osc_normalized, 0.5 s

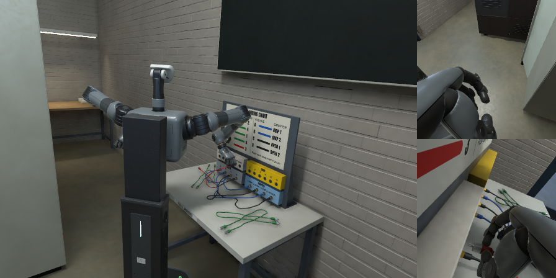R 485 -359 144, 17 -18 -97, -79 -62 -2, 1, tips 18 33 108, 25 55 109, 6 45 62, -14 43 56. L 373 417 224, 23 44 -87, 97 -4 24, 8, tips 17 -29 107, 25 -64 108, 6 -43 74, -13 -40 67. Base. Camera -1197 -507 807, 94 18 -27, 20 -98 6

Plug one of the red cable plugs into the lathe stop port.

[0.063, -0.049, 0.010, -0.059, -0.099, -0.083, 1.00, -0.002, 0.016, -0.012, 0.000, -0.016, -0.016, 0.000, 0.000, 0.007, 0.000, 0.000, 0.000, 0.000, 0.000, 0.000, 0.000, 0.000, 0.000, 0.83, 0.000, 0.000, 0.000, 0.000, 0.000, 0.000, 0.000, 0.000, 0.000, 0.000, 0.000, 0.000, 0.000, 0.000, 0.000]
